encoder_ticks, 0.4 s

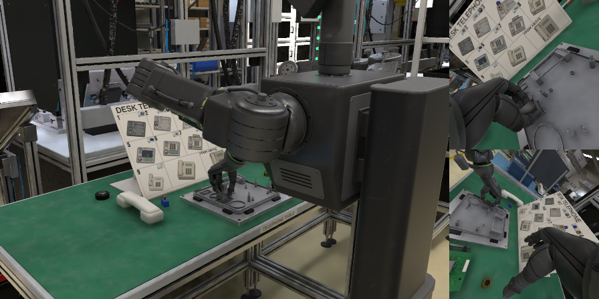R joints 124 75 -127 102 123 -56 -46, 479 -324 172, -1 0 -100, 50 87 0, 81, tips 13 -10 103, 18 89 104, 3 90 105, -11 90 102, -24 88 86. L joints 101 1 -120 117 52 -78 128, 401 -58 46, 0 0 -100, -100 -2 0, 19, tips 14 -23 104, 21 -54 105, 6 -55 105, -9 -36 47, -18 -35 43. Torso joints 756. Base. Camera -361 742 506, 66 -69 -29, -72 -69 0
3458,2907,599,3208,3443,1409,1528,81,13,-10,103,18,89,104,3,90,105,-11,90,102,-24,88,86,3194,2064,677,3380,2641,1159,3505,19,14,-23,104,21,-54,105,6,-55,105,-9,-36,47,-18,-35,43,756,0,0,2048

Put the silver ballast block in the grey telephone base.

3458,2906,599,3209,3443,1410,1529,81,13,-10,103,18,89,104,3,89,105,-11,90,102,-24,88,86,3204,2046,650,3373,2637,1185,3522,4,16,-40,98,19,-45,102,5,-47,102,-9,-36,47,-18,-35,43,756,0,0,2048
